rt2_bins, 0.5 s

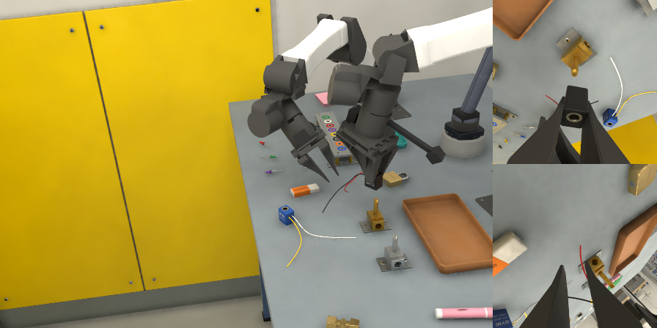R 369 75 903, -39 58 -72, -86 5 50, 22. L 331 217 971, 13 -26 -96, 89 46 0, 22. Camera 773 1131 1607, -17 -84 -51, -97 25 -8

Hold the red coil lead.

0 126 134 126 131 127 132 181 126 127 124 128 128 126 216
